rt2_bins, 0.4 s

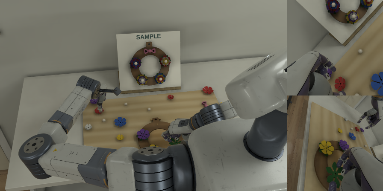R 385 55 54, 0 0 -100, 49 87 0, 21, tips 16 21 106, 17 71 107, 6 44 71, -10 41 63, -21 39 57. L 619 325 77, 0 0 -100, -96 27 0, 33, tips 15 -13 124, 15 -80 125, 6 -44 74, -10 -40 66, -22 -39 59. Base. Camera -257 317 1006, 69 -13 -71, -16 -99 3

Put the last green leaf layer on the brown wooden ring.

0 128 129 127 128 128 128 203 128 128 128 128 128 128 128 128 128 128 128 128 128 128 128 138 138 123 128 128 133 166 128 128 128 128 128 128 128 128 128 128 128 128 128 128 128 128 128 128
